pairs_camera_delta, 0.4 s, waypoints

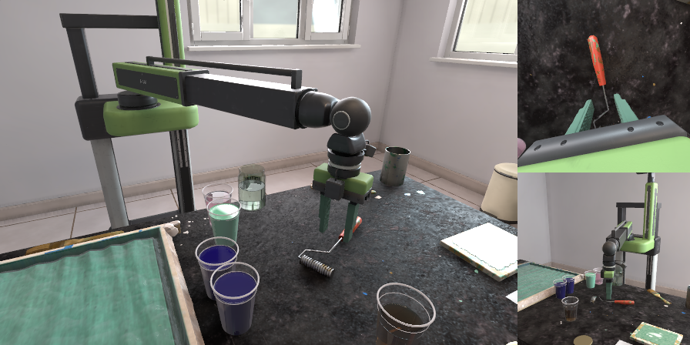R 171 129 667, 0 91 41, 79 26 -56, 46. Camera 445, 0 -91 -42

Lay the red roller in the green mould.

position x=+1 y=+34 z=+15
